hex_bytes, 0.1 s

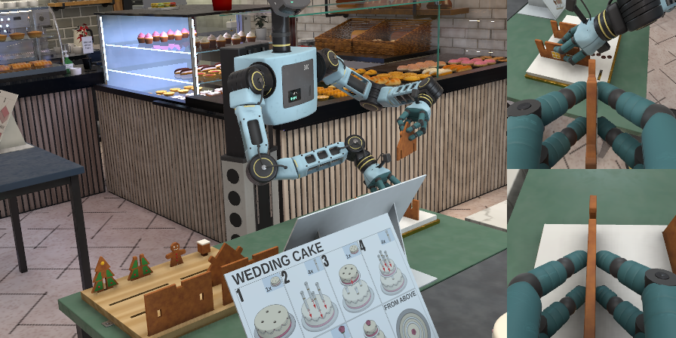R 400 692 1961, 50 64 -59, -76 1 -65, 4, tips 19 -10 131, 19 10 130, -19 10 131, -19 -10 131. L 486 540 2208, -50 53 -68, -80 0 59, 1, tips 19 9 131, 19 -9 131, -19 -9 131, -19 9 130. Base. Camera 736, -1 28 96, 100 5 0

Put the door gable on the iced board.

800800800800800800E468007D08018008248028008238028007DD802800800800800800800FFF800800800800800800800800800800800800800800800
